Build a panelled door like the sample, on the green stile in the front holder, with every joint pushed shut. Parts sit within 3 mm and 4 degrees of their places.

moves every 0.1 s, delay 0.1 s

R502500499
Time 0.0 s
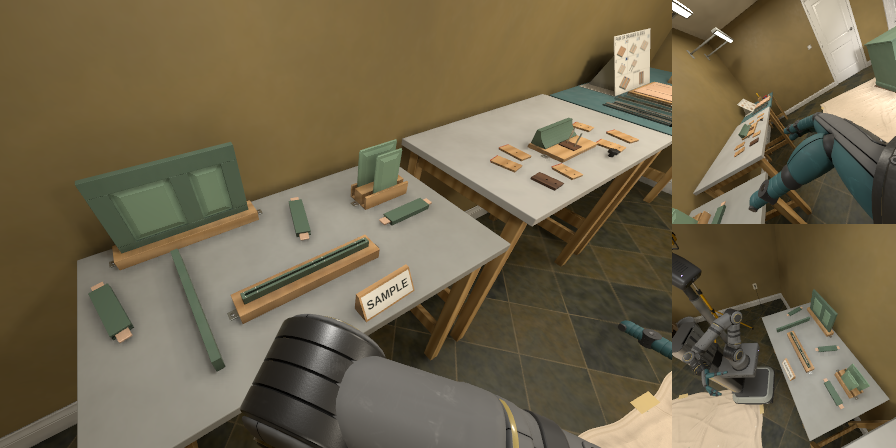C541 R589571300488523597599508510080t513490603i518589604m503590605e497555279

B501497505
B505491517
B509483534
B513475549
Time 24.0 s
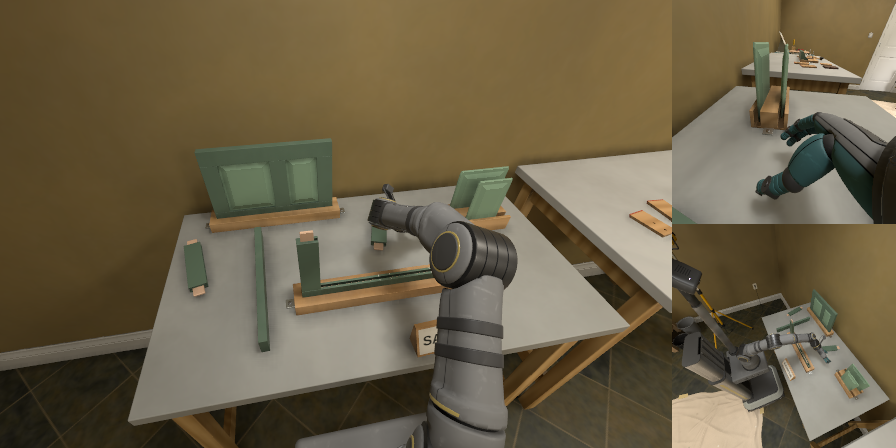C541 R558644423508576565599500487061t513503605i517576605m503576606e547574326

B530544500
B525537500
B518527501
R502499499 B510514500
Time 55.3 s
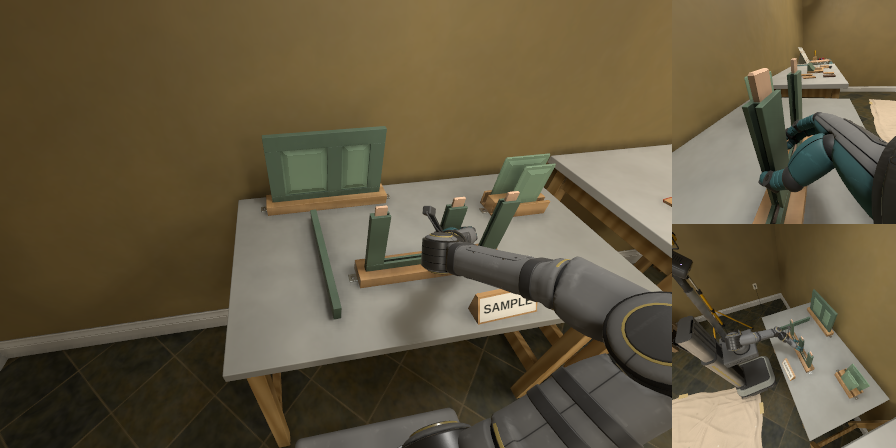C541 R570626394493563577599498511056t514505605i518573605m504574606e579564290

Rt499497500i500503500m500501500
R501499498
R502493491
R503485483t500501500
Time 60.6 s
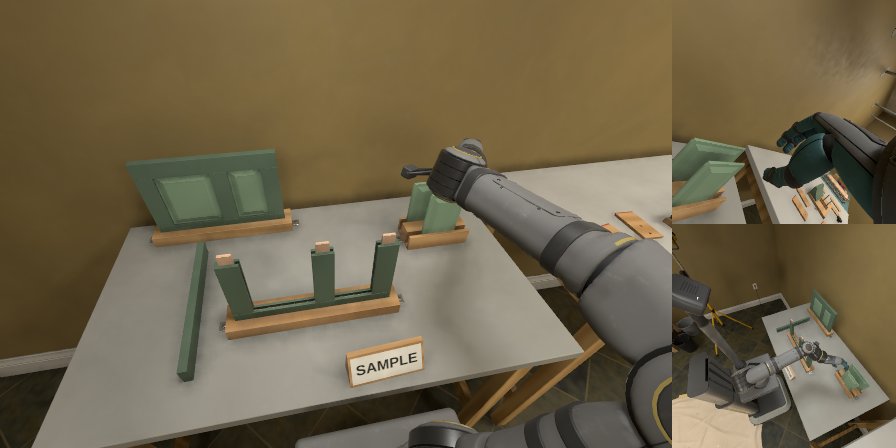C541 R563580390525585547548447570032t512517605i518561605m504562606e563551271

B511460500
B508468499
B505477499
B503487500
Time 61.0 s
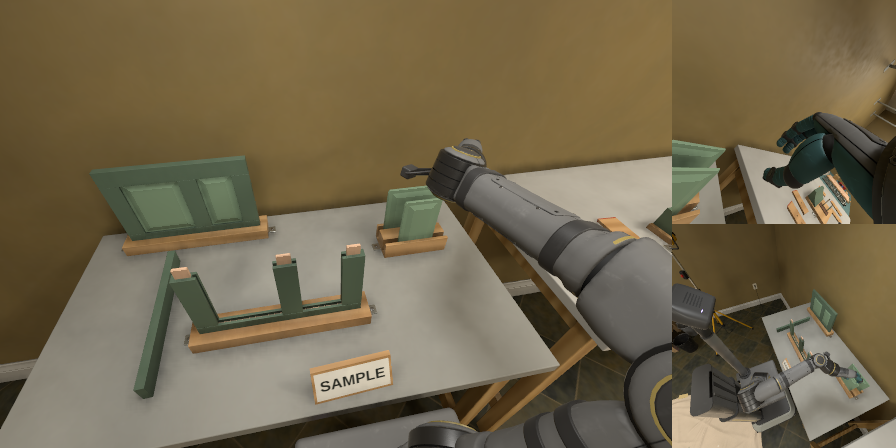C541 R562580390525585547549447570032t512517605i518561605m504562606e561551272

hold
hold
hold
hold
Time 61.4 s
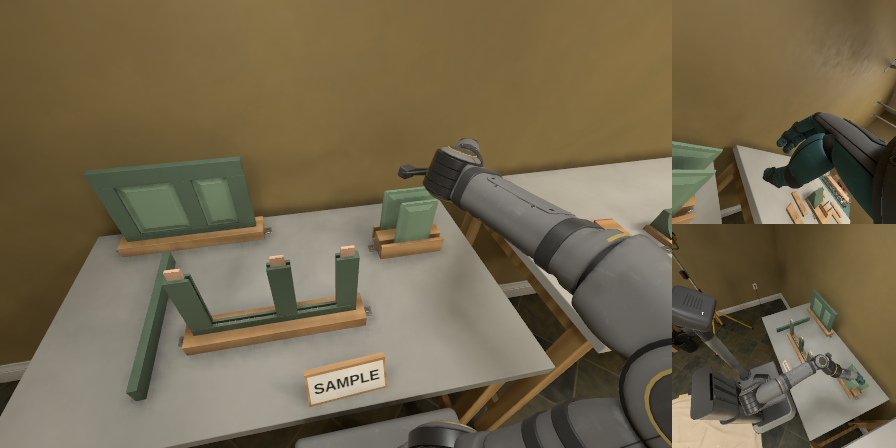C541 R561580391525585547548447570032t512517605i518561605m504562606e561551273

hold
hold
R497499502498498497500
R494498507495495494500
R492500512491492491500
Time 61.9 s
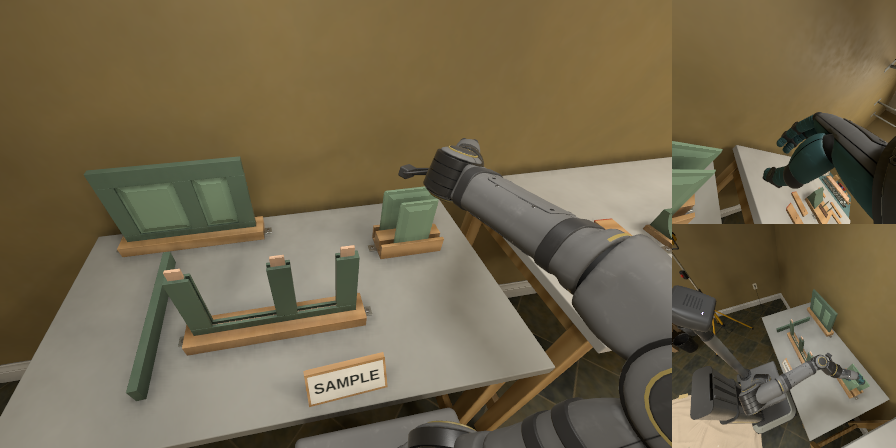C541 R561580391526585546547447571032t512517605i518561605m504562606e560550274

R490504515488489489500
R490510516487487488500
R489515517486487487500
R489520518485487487500
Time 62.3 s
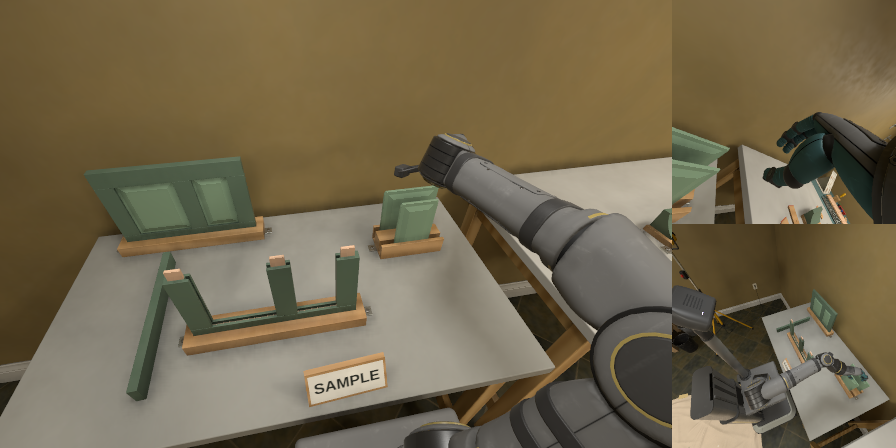C541 R558583398533587536527455585032t512517605i518561605m504562606e558550281

R489523518485487488500
R490526518484486489500
R490528516484486490500
R491530515484486490500
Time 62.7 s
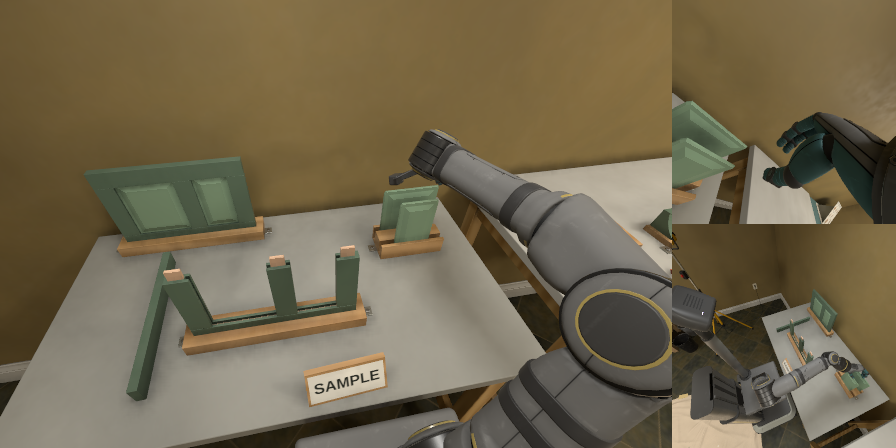C541 R555592404541588524507471595032t512517605i518561605m504562606e560554292

R491531514484486491500
R493529511484487491500
R494527509484488492500
R496524505487490494500
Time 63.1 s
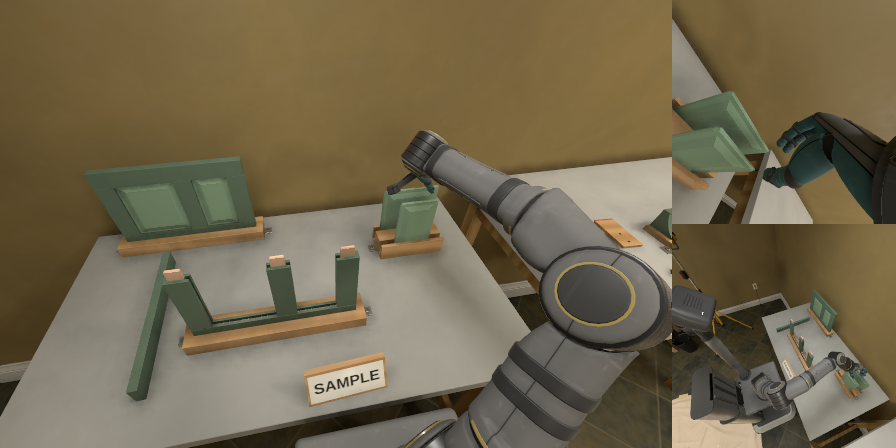C541 R553601408546587515491488599032t512517605i518561605m504562606e562560302

R497520502490493496500
R498512500
hold
R499501499500499500500
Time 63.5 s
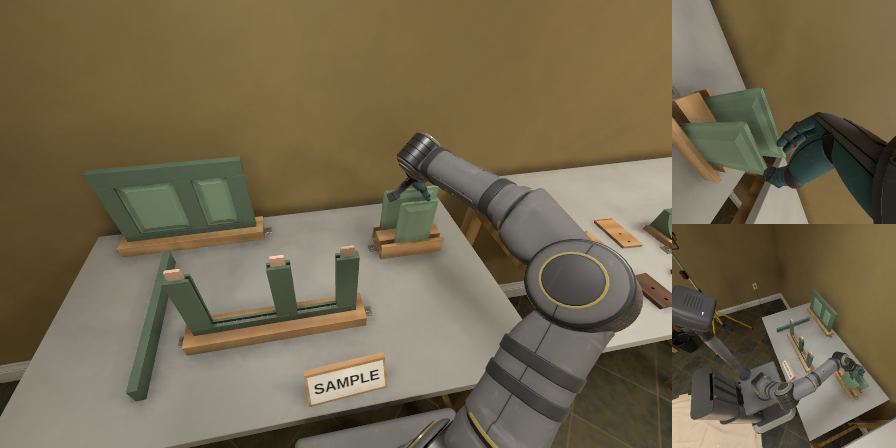C541 R552608410549586509483500598032t512517605i518561605m504562606e563563306

hold
hold
R499510498t500501500m500499500
R500522498500501500500t500503500i500497500m500497500
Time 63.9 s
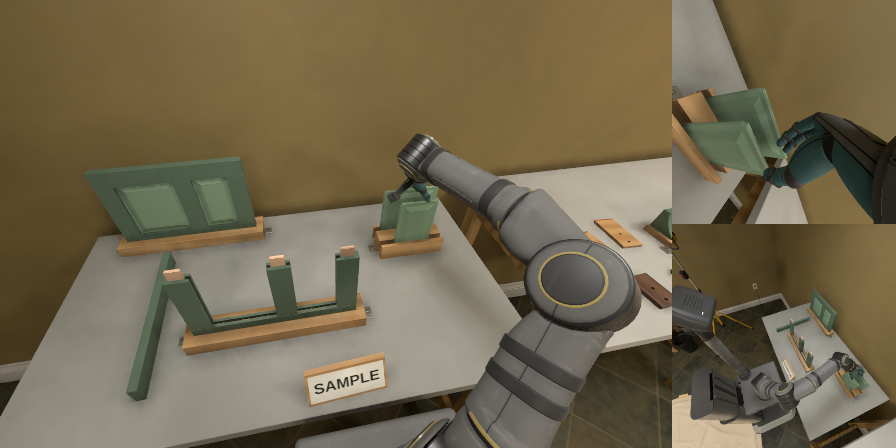C541 R552609410549587509482500598032t512517605i518561605m504562606e563563306

R500532498t501506499m500498499
R499534498t500502500m500498500
R499530498
R499524498
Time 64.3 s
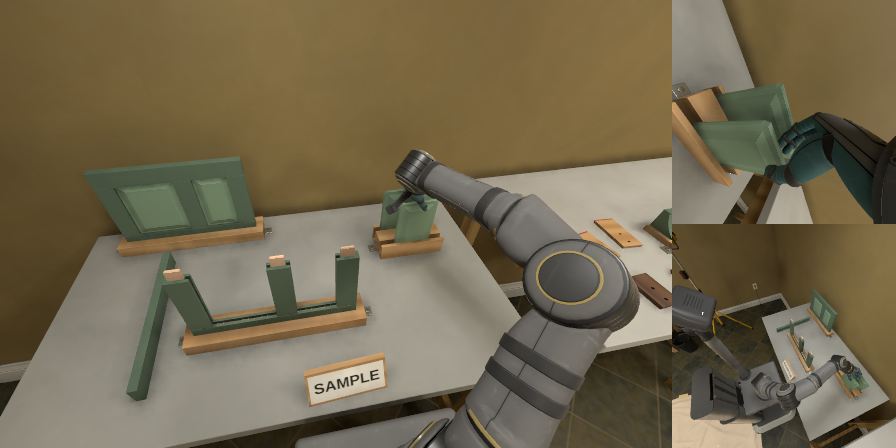C541 R552619409549587509483500599026t513520605i518559605m504559605e564565307

R499514499
hold
hold
Rt500504500i500497500m500496500
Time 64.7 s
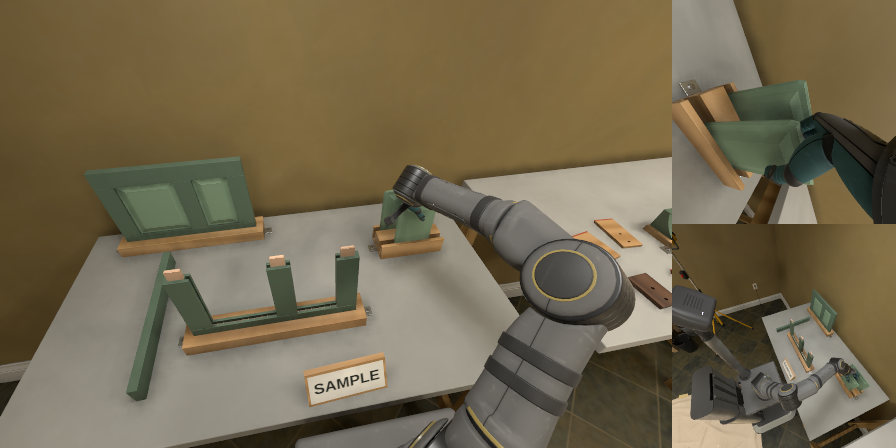C541 R552624410549587509483500599027t513520605i518559605m504559606e564565308

Rt500506500i500495500m500494500
Rt500506500i500495500m500494500
Rt500506500i500494500m500494500
Rt500506500i500494500m500494500
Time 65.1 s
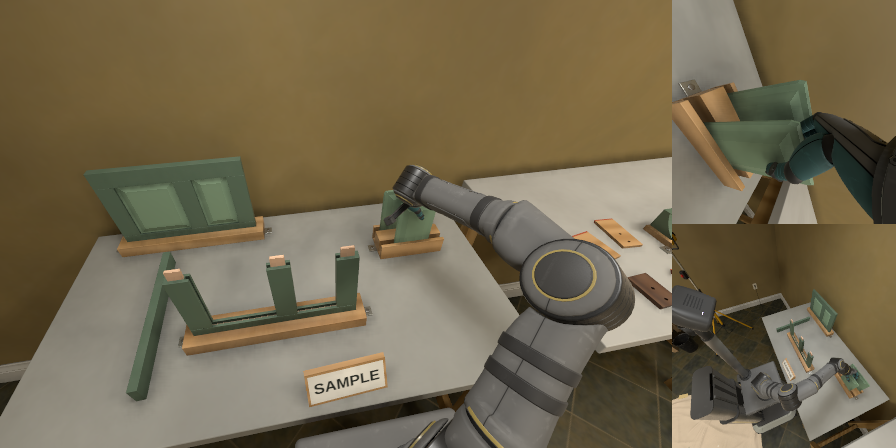C541 R552624410549587509483500598016t513525605i518554605m504553606e564565308

Rt500506500i500494500m499494500
Rt500502499i500498499m500498499
Rt501508497i500497498m500498498
Rt501513495i500494497m500497497
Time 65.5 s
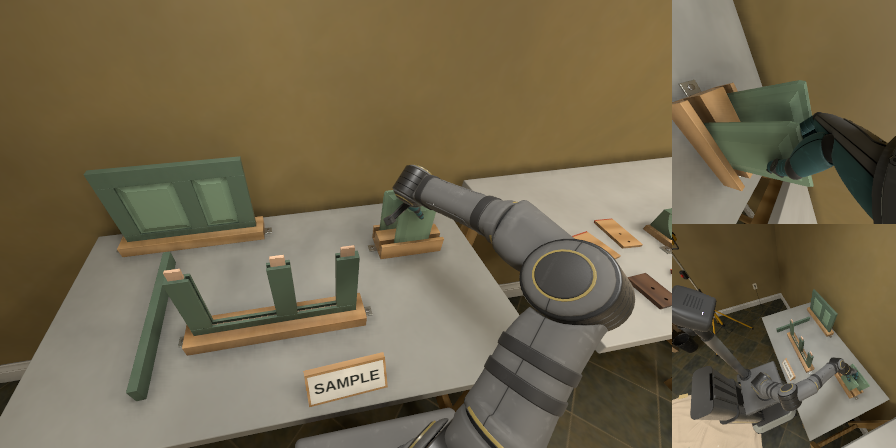C541 R552624410549587509483500598011t513526605i518550606m503550606e564565308

Rt501515495i499492497m500495497
R499498498t501513496
R499494498
R499488498
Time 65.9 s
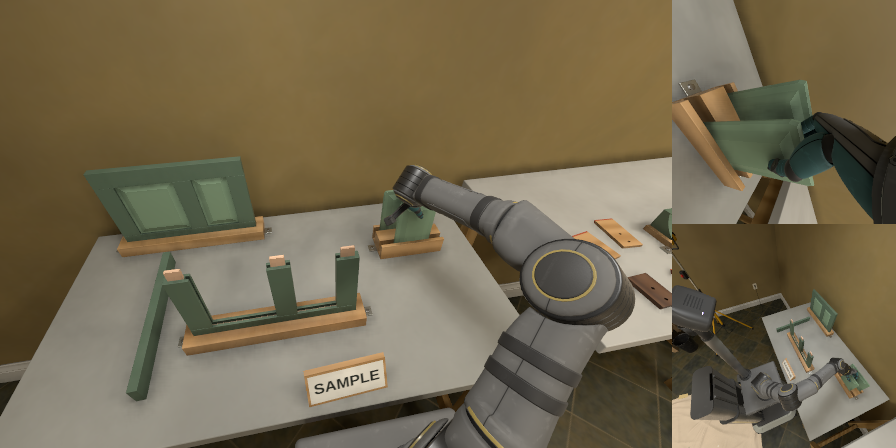C541 R552624410549587509483500598009t513528604i517550605m503550605e564565308

R499481499
R500475499e501500499
R500472498
R500471498
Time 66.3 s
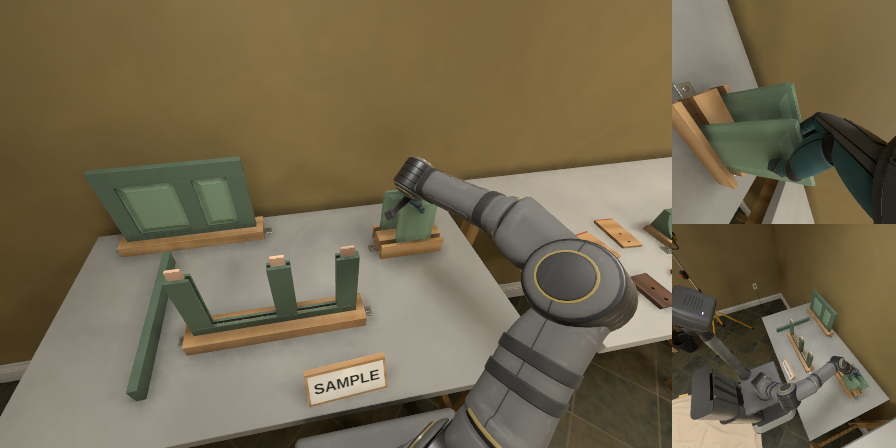C541 R552616410549587509483500598009t513528605i517550605m503550605e564564306

R499474498
R499478499
hold
R499493499
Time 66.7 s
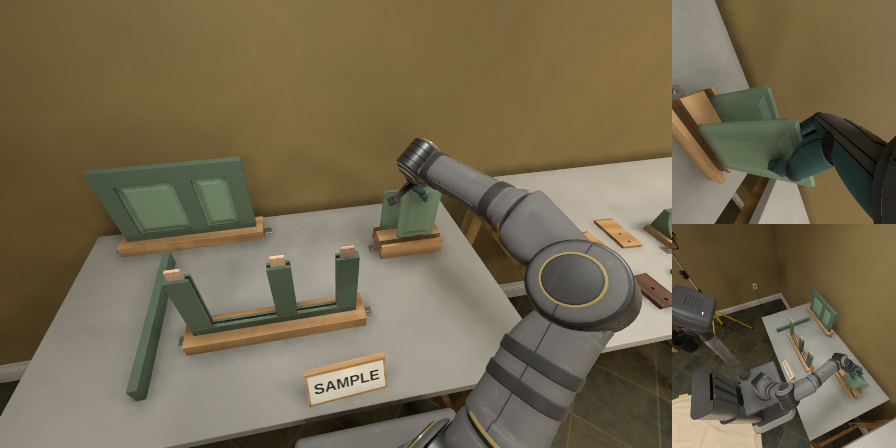C541 R553608410549587509483500598009t513528605i517550605m503550605e563563305

hold
hold
hold
hold
